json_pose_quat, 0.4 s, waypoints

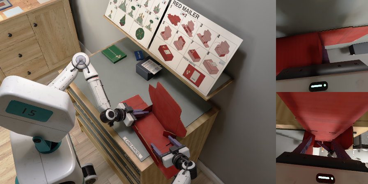R 549 -83 49, 1 85 -53, -100 1 1, 90. L 567 126 33, 86 6 -51, -6 100 0, 2. Base. Camera 188 -565 1190, 27 57 -78, 90 -44 -1
{"right": {"position": [0.549, -0.083, 0.049], "rotation": [0.344, -0.612, 0.624, 0.344], "gripper": 0.090}, "left": {"position": [0.567, 0.126, 0.033], "rotation": [0.496, -0.028, 0.868, 0.017], "gripper": 0.002}, "base": [0.000, 0.000, 0.000]}

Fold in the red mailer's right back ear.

{"right": {"position": [0.547, -0.113, 0.057], "rotation": [0.334, -0.629, 0.608, 0.352]}, "left": {"position": [0.568, 0.124, 0.032], "rotation": [0.501, -0.026, 0.865, 0.016], "gripper": 0.000}}
